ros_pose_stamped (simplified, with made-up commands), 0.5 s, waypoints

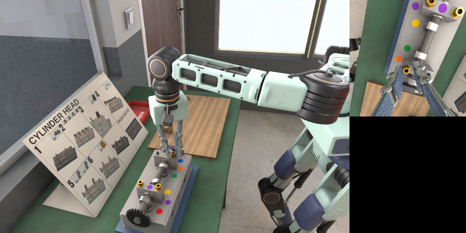R 564 152 143, 0 0 -100, 96 27 0, 22. Base. Camera 532 778 688, 2 -83 -56, -100 1 -6
pose: {position: {x: 0.5641, y: 0.1523, z: 0.1432}, orientation: {x: -0.604, y: -0.797, z: -0.001, w: 0.001}}
gripper: {position: 0.0221}
base: {forward: 0.0000, left: 0.0000, turn_left: 0.000}

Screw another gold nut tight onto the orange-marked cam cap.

pose: {position: {x: 0.5639, y: 0.1522, z: 0.1429}, orientation: {x: -0.096, y: -0.995, z: 0.002, w: -0.001}}
base: {forward: -0.0001, left: 0.0000, turn_left: 0.000}
